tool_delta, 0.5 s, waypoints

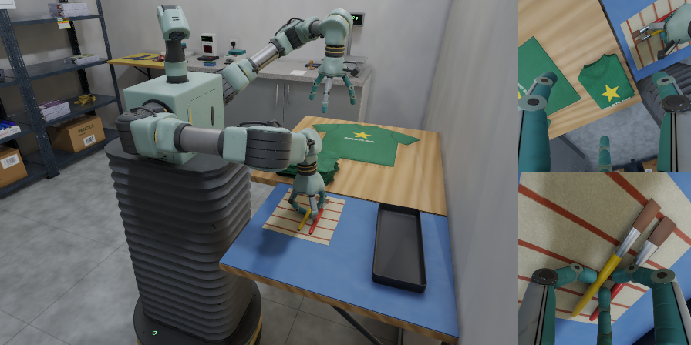R 159 623 873, 13 99 -6, 91 -14 -40, 24, tips 0 -21 132, 17 10 132, -17 10 132. L 237 336 1120, 0 100 0, -38 0 -93, 142, tips 0 82 147, 71 -41 147, -71 -41 147. Base. Camera 628, 0 48 88, 100 0 0

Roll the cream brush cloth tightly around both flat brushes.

R499512412500500500504t500499500i502501500m498501500 L500500500 B500500500
